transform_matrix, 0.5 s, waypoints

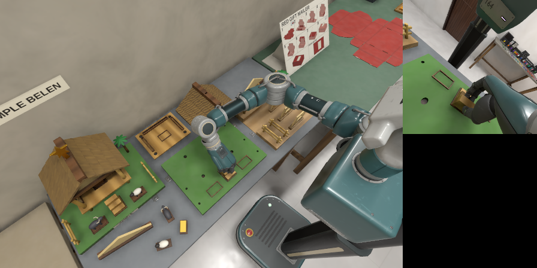R 382 101 64, -1 1 -100, -100 3 1, 13, tips 15 32 124, 24 60 125, 6 59 125, -10 40 62, -20 38 54. Base. Camera 205 407 897, 36 -36 -86, -74 -68 -2
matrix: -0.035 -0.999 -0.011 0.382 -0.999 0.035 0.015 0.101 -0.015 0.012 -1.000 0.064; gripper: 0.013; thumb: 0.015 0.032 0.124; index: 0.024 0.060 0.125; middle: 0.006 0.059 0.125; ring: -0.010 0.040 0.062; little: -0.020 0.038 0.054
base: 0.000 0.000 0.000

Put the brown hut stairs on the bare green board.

matrix: -0.035 -0.999 -0.011 0.380 -0.999 0.034 0.017 0.101 -0.016 0.011 -1.000 0.061; gripper: 0.000; thumb: 0.017 0.047 0.119; index: 0.023 0.054 0.123; middle: 0.005 0.050 0.122
